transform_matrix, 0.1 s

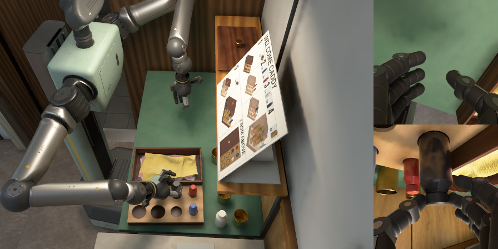R 466 -322 925, 44 59 -67, -80 60 0, 25, tips 0 -20 146, 23 32 146, 0 22 147, -23 32 146. L 414 65 972, 0 0 -100, 50 -87 0, 26, tips 0 22 145, 23 -21 147, 0 -21 147, -23 -21 146. Base. Camera 632 -901 2065, -13 61 -78, 98 20 0
right matrix: -0.407 -0.800 0.441 0.466 -0.538 0.600 0.592 -0.322 -0.738 0.004 -0.674 0.925; gripper: 0.025; thumb: 0.000 -0.020 0.146; index: 0.023 0.032 0.146; middle: 0.000 0.022 0.147; ring: -0.023 0.032 0.146
left matrix: 0.868 0.497 0.000 0.414 0.497 -0.868 -0.002 0.065 -0.001 0.002 -1.000 0.972; gripper: 0.026; thumb: 0.000 0.022 0.145; index: 0.023 -0.021 0.147; middle: 0.000 -0.021 0.147; ring: -0.023 -0.021 0.146
base: 0.000 0.000 0.000

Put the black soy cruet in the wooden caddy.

right matrix: -0.407 -0.800 0.441 0.466 -0.538 0.600 0.592 -0.322 -0.738 0.004 -0.675 0.920; gripper: 0.009; thumb: 0.000 -0.017 0.145; middle: 0.000 0.017 0.146; ring: -0.023 0.032 0.147
left matrix: 0.868 0.497 0.000 0.414 0.497 -0.868 -0.003 0.066 -0.002 0.003 -1.000 0.972; thumb: 0.000 0.023 0.145
